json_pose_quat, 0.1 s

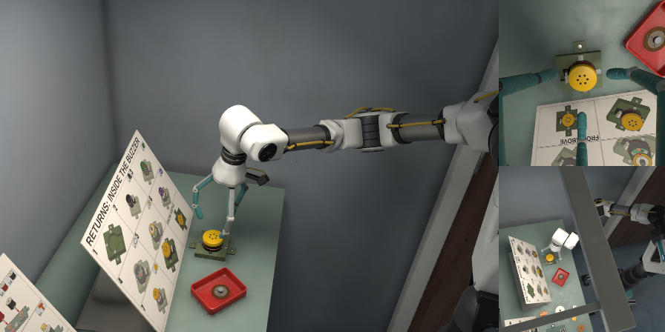R 607 -163 899, 13 1 -99, 45 89 7, 79, tips 0 -46 199, 40 23 199, -39 23 199. Base. Camera 307 753 1749, 20 -80 -57, -95 -30 8
{"arm": {"position": [0.607, -0.163, 0.899], "rotation": [0.063, 0.232, 0.970, 0.019], "gripper": 0.079, "thumb": [0.000, -0.046, 0.199], "index": [0.040, 0.023, 0.199], "middle": [-0.039, 0.023, 0.199]}, "base": [0.000, 0.000, 0.000]}

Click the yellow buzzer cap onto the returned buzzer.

{"arm": {"position": [0.577, -0.166, 0.936], "rotation": [0.167, 0.230, 0.958, 0.051]}}
